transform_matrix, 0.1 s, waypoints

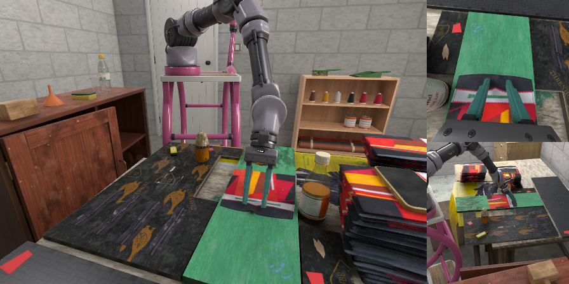R 937 150 37, 50 -19 -85, -35 -94 0, 36. Camera 1418 34 381, -94 2 -35, 2 100 0
matrix: 0.792 -0.350 0.500 0.937 -0.294 -0.937 -0.190 0.150 0.535 0.003 -0.845 0.037; gripper: 0.036

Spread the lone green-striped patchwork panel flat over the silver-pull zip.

matrix: 0.796 -0.350 0.495 0.935 -0.296 -0.937 -0.186 0.151 0.528 0.002 -0.849 0.057
